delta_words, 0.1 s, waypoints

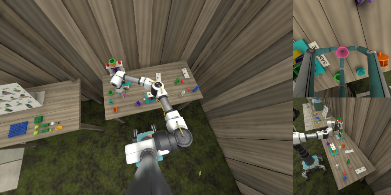R -263 1019 423, 0 100 0, -64 0 -77, 39, tips 0 -26 199, 23 13 199, -22 13 199. Base. Camera 1082, 0 93 36, 100 0 0

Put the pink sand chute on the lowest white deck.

R right 0 cw 1 close 15t500514496i478488492m521488492 B500500500
